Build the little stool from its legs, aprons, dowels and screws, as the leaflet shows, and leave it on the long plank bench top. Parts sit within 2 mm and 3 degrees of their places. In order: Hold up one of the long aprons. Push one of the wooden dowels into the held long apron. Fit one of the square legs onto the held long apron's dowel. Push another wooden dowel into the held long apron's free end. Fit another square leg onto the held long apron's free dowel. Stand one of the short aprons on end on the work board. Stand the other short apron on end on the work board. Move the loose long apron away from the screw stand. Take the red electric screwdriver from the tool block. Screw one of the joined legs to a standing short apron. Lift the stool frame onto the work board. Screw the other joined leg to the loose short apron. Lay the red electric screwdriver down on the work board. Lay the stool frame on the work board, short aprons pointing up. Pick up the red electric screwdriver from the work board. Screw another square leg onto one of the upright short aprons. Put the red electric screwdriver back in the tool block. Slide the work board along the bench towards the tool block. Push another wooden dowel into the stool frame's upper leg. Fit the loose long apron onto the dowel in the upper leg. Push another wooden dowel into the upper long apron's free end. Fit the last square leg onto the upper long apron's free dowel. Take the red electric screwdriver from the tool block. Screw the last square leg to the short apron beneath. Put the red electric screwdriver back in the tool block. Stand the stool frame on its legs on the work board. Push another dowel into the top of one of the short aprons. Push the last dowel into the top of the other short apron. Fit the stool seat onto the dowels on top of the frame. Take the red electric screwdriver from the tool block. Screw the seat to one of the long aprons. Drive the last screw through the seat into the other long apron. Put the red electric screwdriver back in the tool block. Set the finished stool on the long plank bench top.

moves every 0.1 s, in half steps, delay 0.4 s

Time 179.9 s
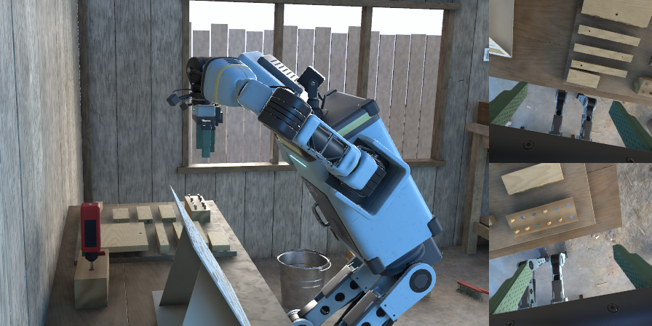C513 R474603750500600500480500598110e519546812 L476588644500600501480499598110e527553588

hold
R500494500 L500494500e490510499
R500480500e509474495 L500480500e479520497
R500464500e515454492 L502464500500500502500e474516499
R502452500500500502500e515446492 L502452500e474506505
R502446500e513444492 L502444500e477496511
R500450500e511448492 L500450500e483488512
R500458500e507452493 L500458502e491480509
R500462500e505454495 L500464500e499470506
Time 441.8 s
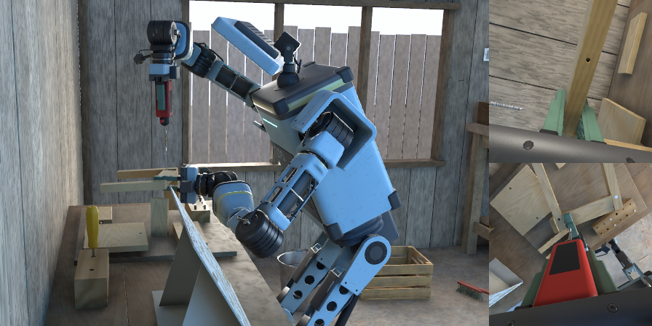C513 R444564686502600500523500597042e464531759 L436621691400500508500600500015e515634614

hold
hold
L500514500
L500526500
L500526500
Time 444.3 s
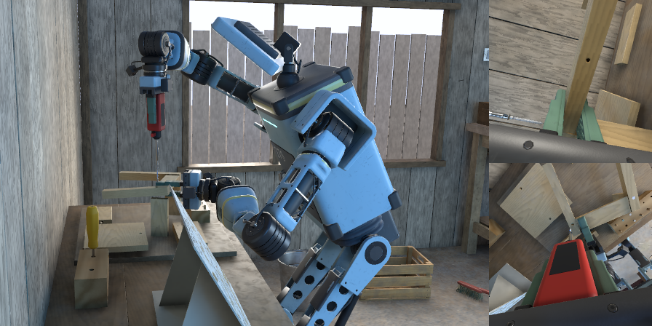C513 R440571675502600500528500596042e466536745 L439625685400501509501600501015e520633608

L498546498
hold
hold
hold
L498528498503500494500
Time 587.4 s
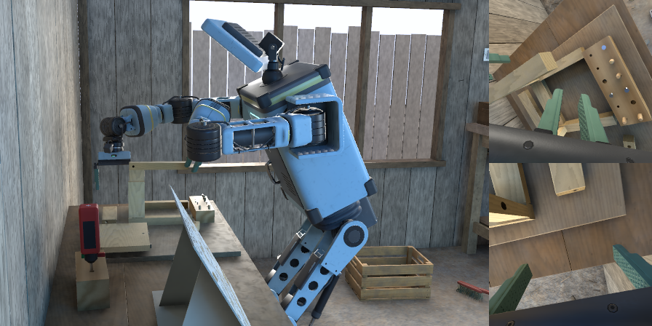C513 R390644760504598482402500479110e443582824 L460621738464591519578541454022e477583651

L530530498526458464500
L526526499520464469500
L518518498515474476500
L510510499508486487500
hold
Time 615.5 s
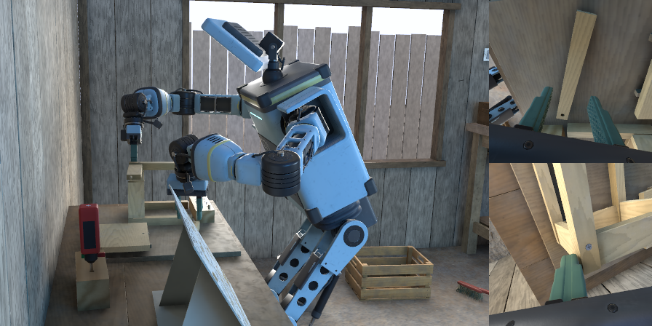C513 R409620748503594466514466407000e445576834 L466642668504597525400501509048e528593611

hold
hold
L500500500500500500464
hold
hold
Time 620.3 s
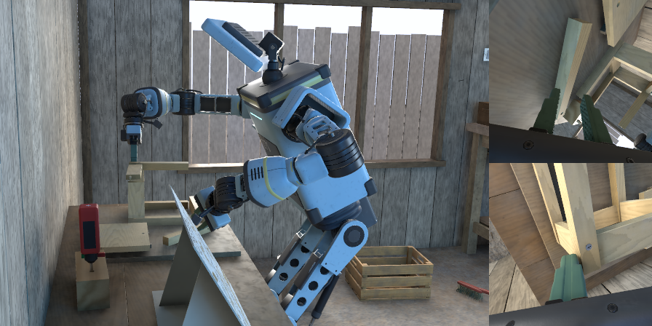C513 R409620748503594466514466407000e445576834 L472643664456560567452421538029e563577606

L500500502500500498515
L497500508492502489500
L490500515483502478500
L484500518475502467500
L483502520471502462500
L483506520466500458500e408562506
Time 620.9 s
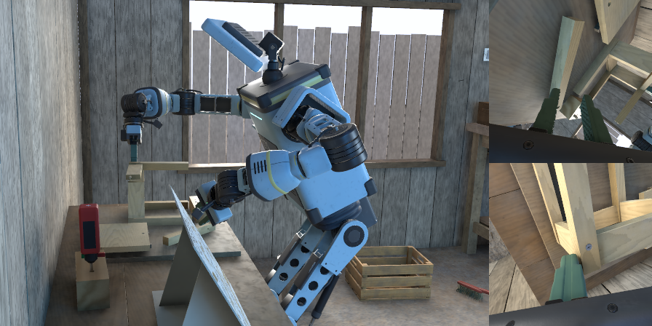C513 R409620748503594466514466407000e445576834 L472639663457560567451422538036e564575606

L481510521462498455500
L481514521460498455500
L483518522460500455500
L487518520465500462500
L492514515472500471500
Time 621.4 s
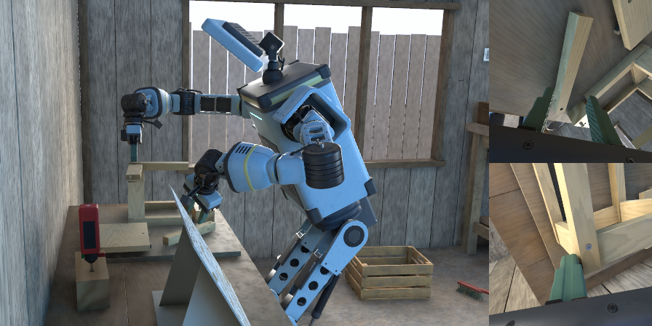C513 R410620748503594466514466407000e445576834 L469640668480583553433449554044e550587606

L497508508483500482500
hold
hold
L500502500500500500500
hold
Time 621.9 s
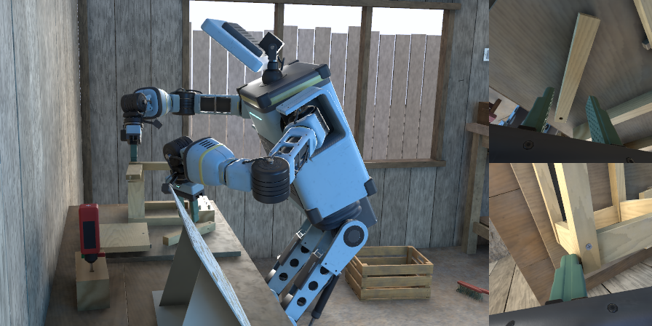C513 R409620748503594466514466407000e445576834 L465644673513597523422496563044e520598615

L500514502
L502532502500502498500
L502542500
L500540500500500500468
L498528500
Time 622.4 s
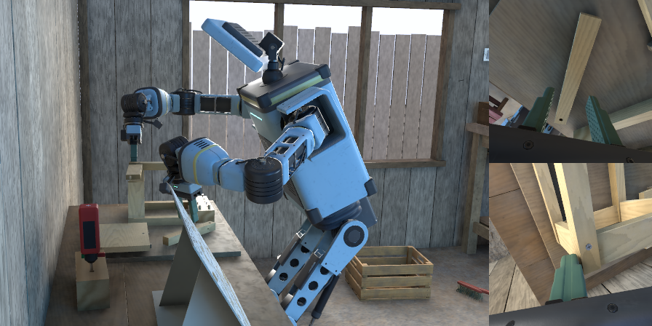C513 R409620748503594466514466407000e445576834 L464644674516597520422500563044e517599617

L500512500
hold
hold
L502500498507500507500
L504498497515500518500
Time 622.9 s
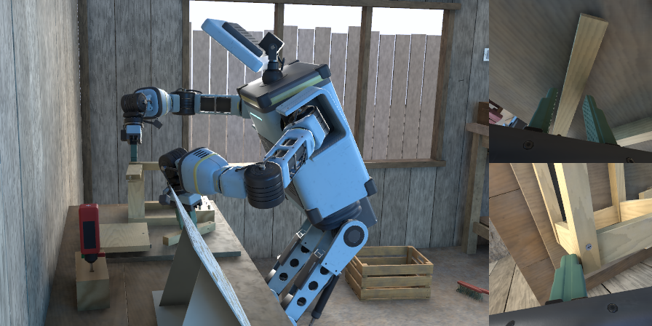C513 R409620748503594466514466407000e445576834 L465653674517597519423501563028e518602618

L508498497522500529500
L508498497529500535500
L507500495531500536500
L507500495531500536500
L507502495531500536500
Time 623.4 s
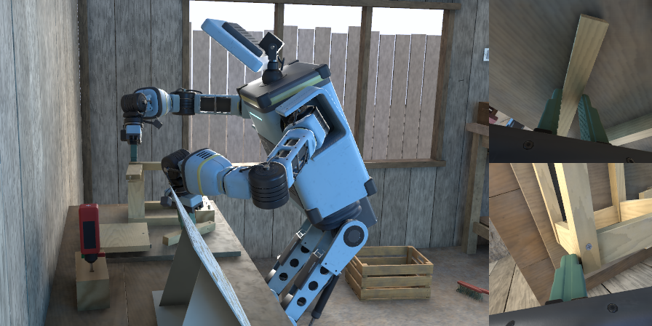C513 R409620748503594466514466407000e445576834 L465653674511596524423493563023e522602616

L508504497531502536500
L508504497531502534500
L507506495531500534500
L507506495528498531500
L505506493524498527500
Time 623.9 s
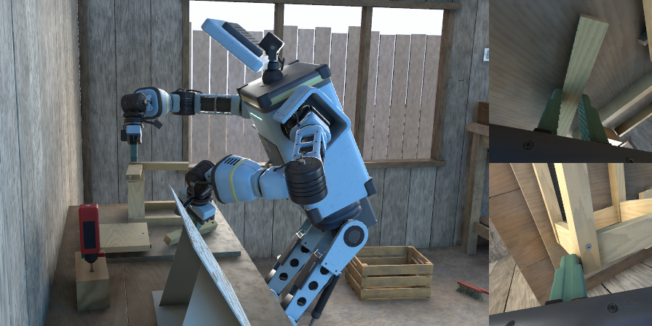C513 R409620748503594466514466407000e445576834 L467652672477582552434447554023e549594608

L503506494514498516500
hold
hold
L500500500500500500500
hold
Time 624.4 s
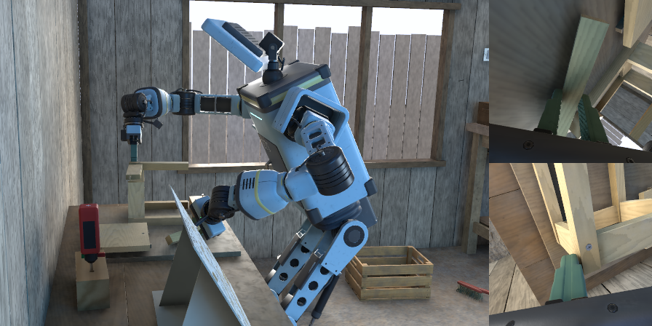C513 R410620748503594466514466407000e445576834 L468653671456557569455419537023e558589607

hold
hold
hold
L500500500500500500510
L500500500500500500506
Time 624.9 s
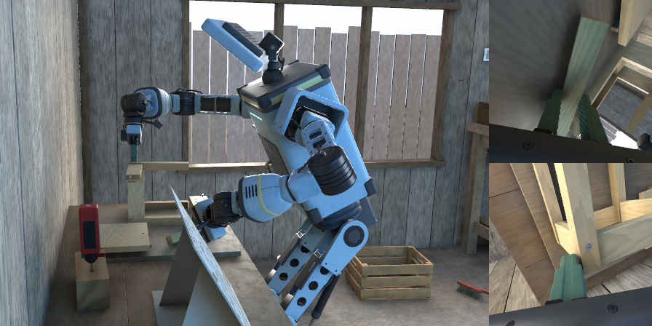C513 R409620748503594466514466407000e445576834 L468653671455555570455418536023e558589607

hold
hold
L503502496
L511502489
L516500484498500498500
L520492483
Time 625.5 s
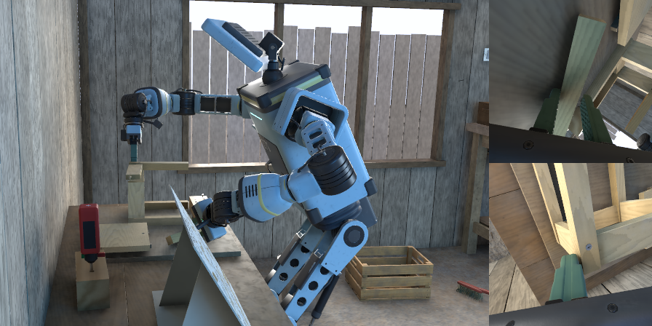C513 R409620748503594466514466407000e445576834 L468653671455555570456418536028e558589607

L521478491495500495500
L522464499490502485500
L522466511485502476515
L517478520480502468500
L511486525477502467500
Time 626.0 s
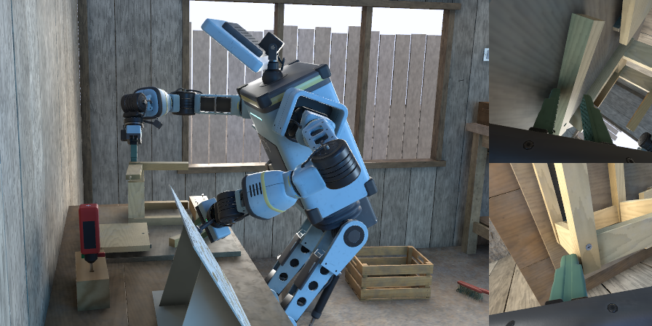C513 R409620748503594466514466407000e445576834 L472652668455557569455419537029e560585606

L508488527475502463500
L508490529470502456500
L503492526465500450500
L498496518465500448500
L494500513465502450500
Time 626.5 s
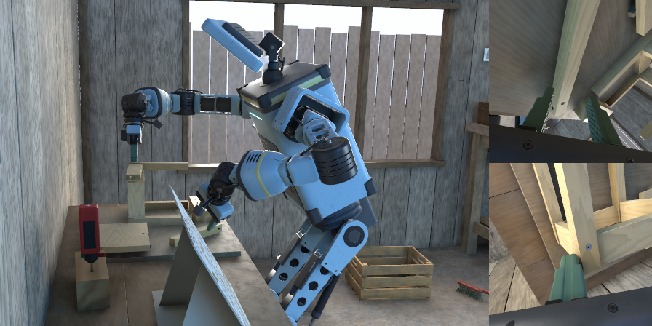C513 R410620748503594466514466407000e445576834 L476645672473576559438440550044e559583606

L493502507472504457500
L497502504480504470500e425514528
L501502504490502483500
L500500502
L500500500500500500500
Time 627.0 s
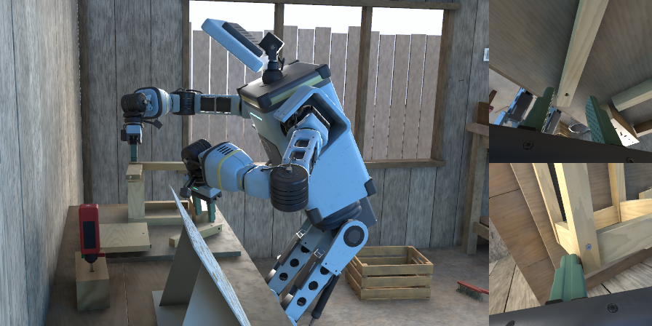C513 R409620748503594466514466407000e445576834 L476643678512594533422488562044e533602612

L500500500
hold
hold
L505524505
L508550511
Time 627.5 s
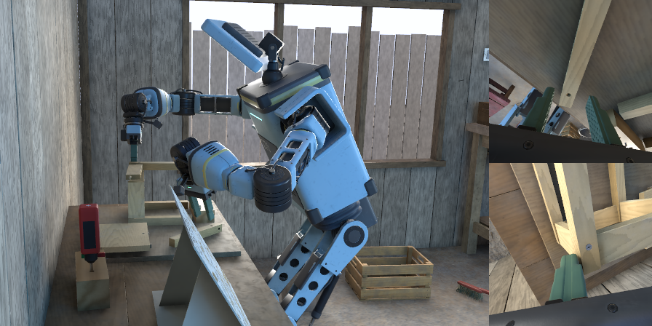C513 R409620748503594466514466407000e444576834 L476644678523594526423501563044e523604616

L505560509
L501552504
L500532500
hold
hold
L500500500500500500468
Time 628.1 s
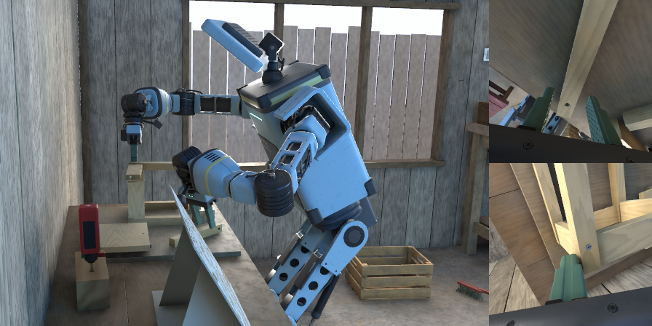C513 R409620748503594466514466407000e444576834 L477652680523594526423501563044e524607617

hold
hold
hold
hold
hold
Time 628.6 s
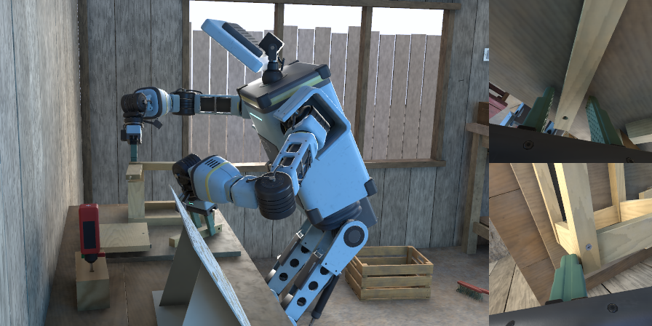C513 R409620748503594466514466407000e444576834 L477656680522594526423501563040e525609617

L500472498
L498444498500504502500
L488424498501518508500
L478416499504534514500
L469422498504548518500
L466432499505554522500e464462503
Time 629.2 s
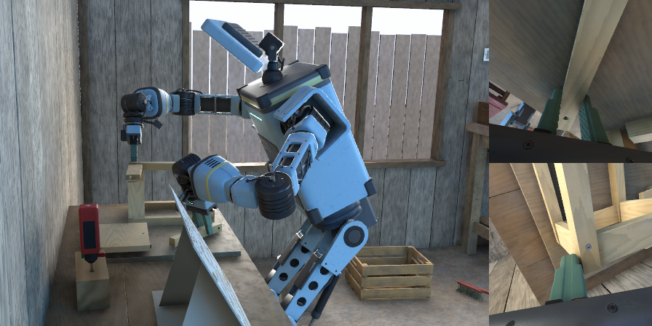C513 R409620748503594466514466407000e444576834 L477654680523594526423501563023e524608617

L466442499505558522500e468456500
L466448499505558522500e472454500
L468458502503556520500e474460501
L470462504503556520500e474468505
L473466506503558520500e478466505
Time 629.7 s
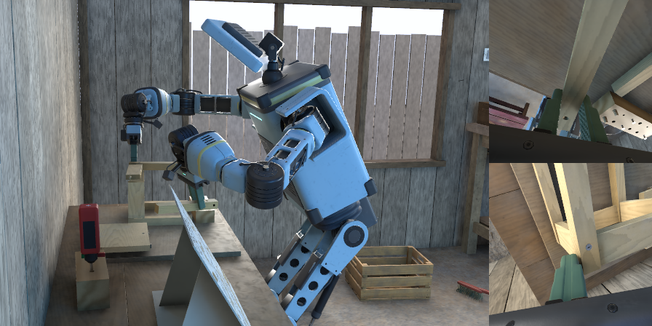C513 R409620748503594466514466407000e444576834 L471634680518596523448489585023e517601617

L473472506501558520500e480470505
L473474508499558520500e479480509
L475478507498558518500
L475480507498558518500
L475484507496558519500e485474506
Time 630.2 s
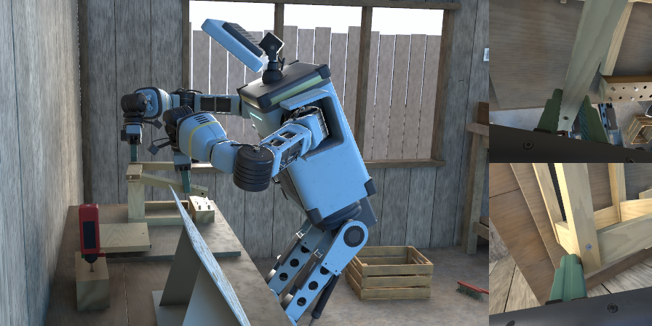C513 R409620748503594466514466407000e445576834 L462622680510598519502481598023e510590618

L477486507494560517500e486470504
L476486505494560517500e485482508
L477490507494558515500e485494510
L477492507494558515500e483494512
L477494507492560515500e487494510
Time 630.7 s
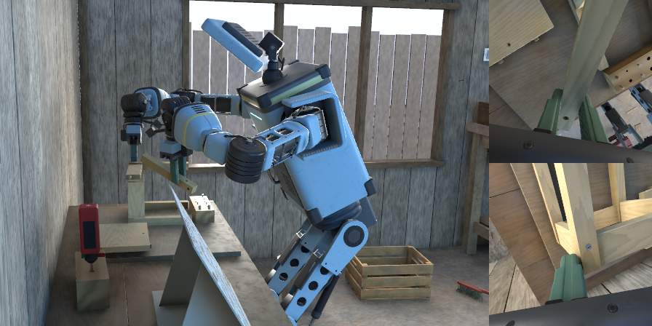C513 R409620748503594466514466407000e445576834 L455617682501599514555488582023e505585620

L477496507490560515500
L477494509490558513500
L477498509490558513500
L477498507488558514500
L477500507485558512500
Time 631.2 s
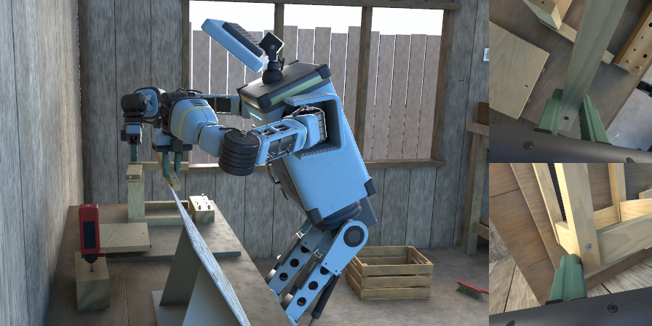C513 R410620748503594466514466407000e445576834 L449614684493599509591502541023e501582623

L477502509485558512500
L477502509485558510500
L477502509483558510500
L477504509483558510500e491490507
L477506511481558511500
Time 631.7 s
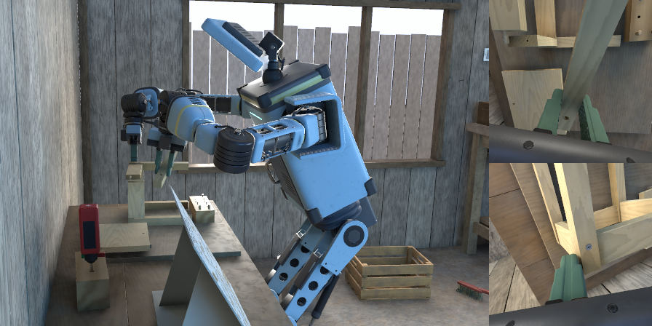C513 R409620748503594466514466407000e445576834 L443614686485599504598516486023e497582626

L478506513481558509500
L480510513481558507500
L478512513479556509500
L476512513479556509500
L478512515479554507500
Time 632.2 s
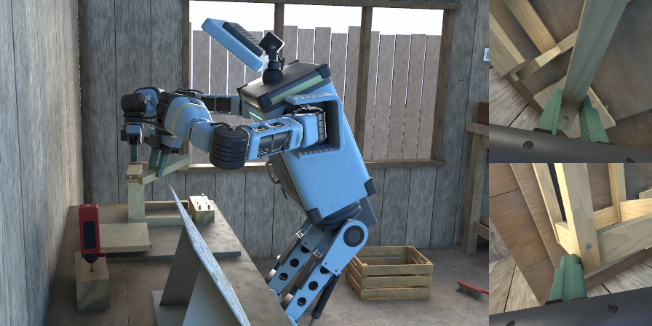C513 R409620748503594466514466407000e445576834 L436615689476597500574518435023e494580628

L481512513482544504500
L485510510486532504500
L493504505492518503500
hold
hold
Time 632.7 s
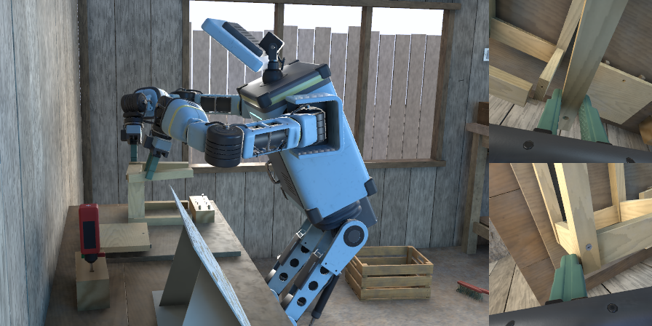C513 R409620748503594466514466407000e445576834 L430618692468595496530506405023e491580632

hold
L499506508504502497500
L496510517505504495500
L496510517
L496506513
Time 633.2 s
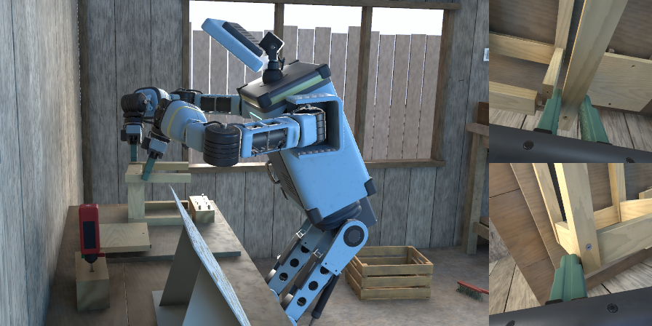C513 R409620748503594466514466407000e445576834 L428619694465594495514500401023e490580633

L499504506
hold
hold
R500500500498502500500 L501502504
R500502498498504498500 L499502508502502500500
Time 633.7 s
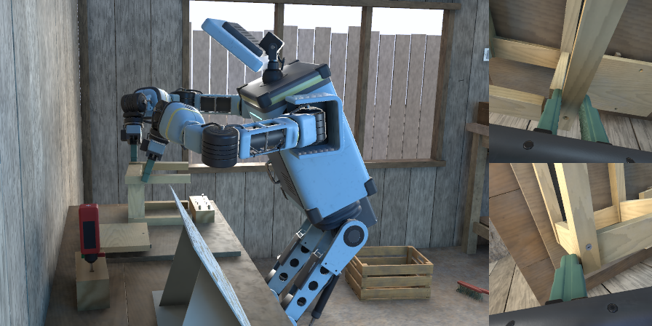C513 R409620748503594466514466407000e445576834 L428621697467594498513502401023e488581634

R501502496 L498502514
R501500492498502498500 L498502518504504499500
R502500486496500501500 L498502529506508499500
R503500477494498501500 L497502539508512501500
R506500471492498499500 L496502545510514501500e489500511
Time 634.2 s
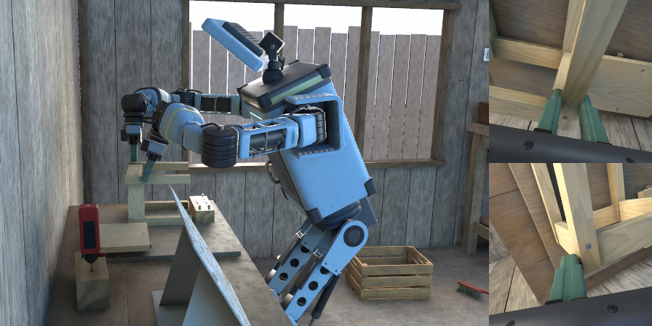C513 R409620748503594465512465407000e445576835 L428621698466594498512503401023e488581635

R507500465490498499500 L494502549514516500500
L496502545514518500500
R510500468492496499500 L499502536512516500500
R510500485496496499500 L500502518506508501500
R508500499500496500500 L502502502500500500500
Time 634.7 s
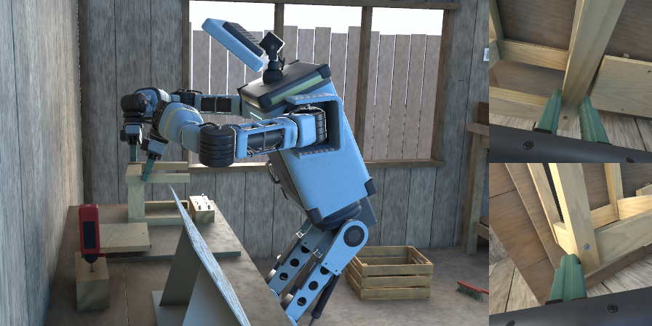C513 R409620748503593465511464407000e445577834 L427621701467594498512502401023e486581637

R506500501502496500500 L502502498500498500500
hold
R502502500
hold
R500498502 L500502500500500500521
